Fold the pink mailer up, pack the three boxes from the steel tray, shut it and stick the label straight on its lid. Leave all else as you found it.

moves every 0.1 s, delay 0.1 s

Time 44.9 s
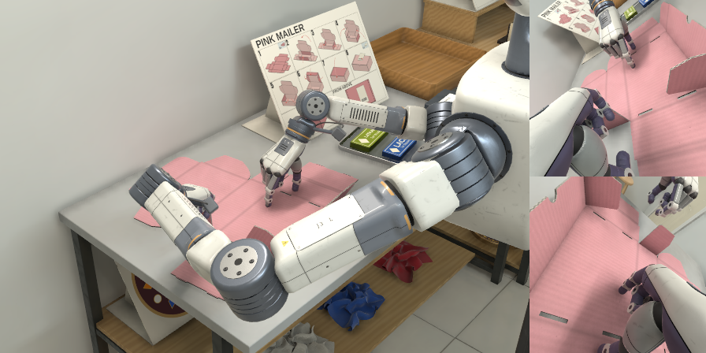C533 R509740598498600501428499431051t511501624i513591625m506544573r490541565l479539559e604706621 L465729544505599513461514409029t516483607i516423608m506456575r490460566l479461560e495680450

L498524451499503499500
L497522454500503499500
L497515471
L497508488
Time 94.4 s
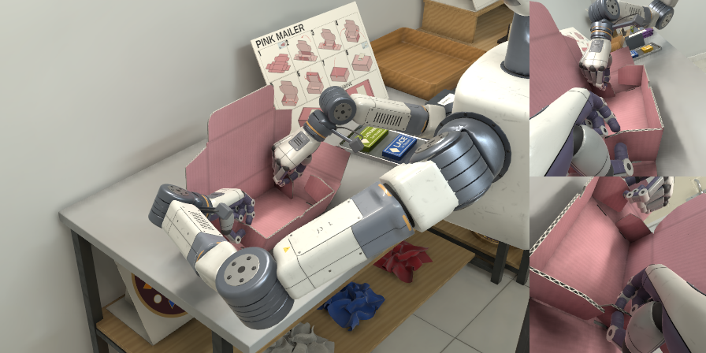C533 R511733602479595524422498438000t517537605i519551607m507545563r490543556l478542551e615707624 L490729551543589516460534415008t517474606i519445608m506456573r490460566l479461560e496685455

Lt500498500i500502499m500500501
Lt501491497i502507495m500500499r500500498l500500498
Lt502483494i503513491m500500497r500500497
Lt503479490i504517488m500500497r500500497l501500497
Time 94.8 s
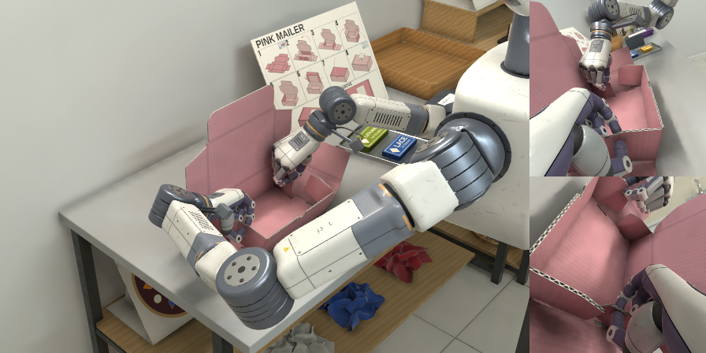C533 R511733602479595524422498438000t517537605i519551607m507545563r490543556l478542551e615707624 L490729551543589516460534415000t517468605i520451605m506455571r490460564l479461558e496685455

Lm500500497r500500497
Lt503481489i504517488m500500497r500500497l501499498
L500504502m500500497r500500497l500500498
L498506505i504518486m500500497r500500497l500500498
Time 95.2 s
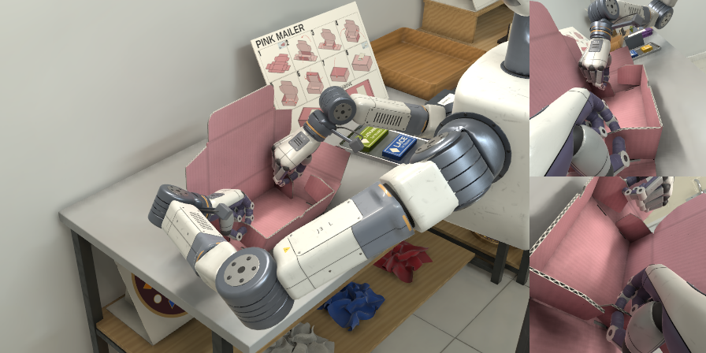C533 R511733602479595524422498438000t517537605i519551607m507545563r490543556l478542551e615707624 L490729550543589515460534415000t517465606i520450607m506456567r490460560l479460555e495685455

L496509509m500500497l500500498
L495512512m500500497r500499497l500499498
L496513512
L497513511i504519484m500499498l500499498
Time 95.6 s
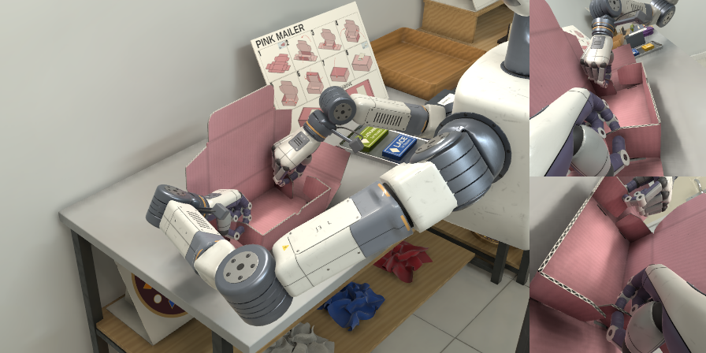C533 R511733602479595524422498438000t517537605i519551607m507545563r490543556l478542551e615707624 L488731553543589515460534415000t518464605i519449608m506456564r490459557l479460552e495686459

L497514510t502484490i505520483r499499499
L499516507
L502518503
L503518501t503483490i505519484r500498499l500499500
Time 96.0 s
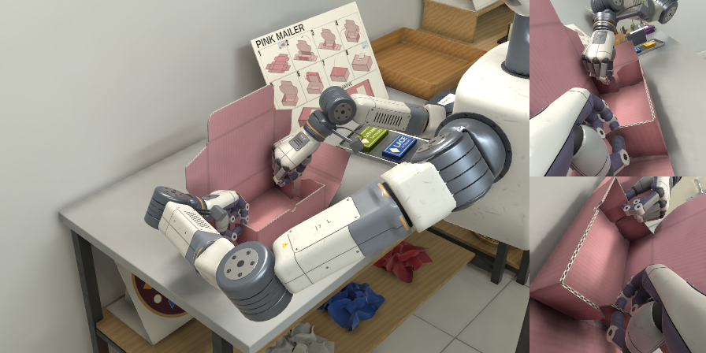C533 R511733602479595524421498438000t517537605i519551607m507545563r490543556l478542551e615707624 L487733555542589517459535416000t517464605i519449609m506455563r490458556l479459551e495687462

L503518501498499498500
hold
hold
R498509502500500499500t502516491i503485490 L502517500
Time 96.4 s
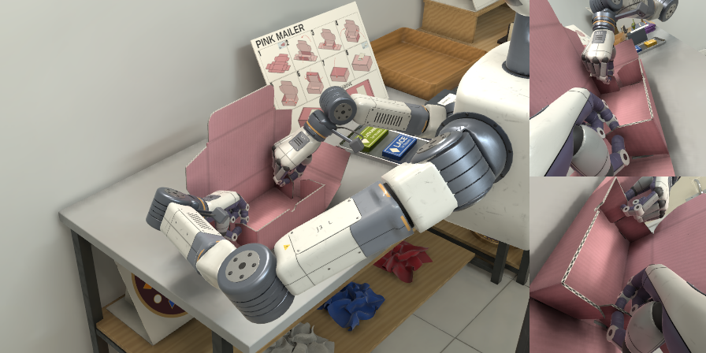C533 R511733602479595524422498438000t517537605i519551607m507545563r490543556l478542551e615707624 L487733555540590518459535416000t517464604i519449609m506455563r490457556l479458550e495687461

R497501502t501506497i501494497 L501517500
R498488502t500499500i500501500
R498474501499500500500
R502463501496499501500t500497500i500502500
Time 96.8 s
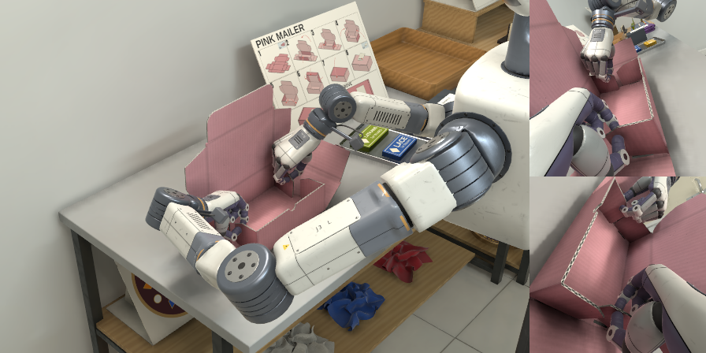C533 R512728602479595524421498438000t518536605i519552607m507545563r490543556l478542551e614706626 L487733555540590518459535416000t518464604i519449608m506455563r490457556l479458550e495687461

R506464502493497500500t500493500i499511500m500500502r500499502l500499501
R511464504488494500500t499482502i497522500m500499506r500497503
R515464504483492501500t498486502i497520500m500498507r500497504l501498505
R517464504480491501500t499491500m500499507r500499506l501499504
